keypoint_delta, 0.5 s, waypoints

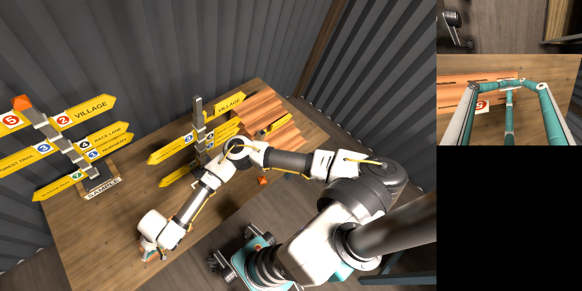R -246 1032 126, -21 97 -15, -97 -23 -12, 0, tips 0 -5 199, 5 2 199, -8 5 199. Base. Camera 1104, 3 84 53, 100 -3 0

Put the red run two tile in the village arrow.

R594367634496498492488494492t500510496i486492494m516491494 B500500500
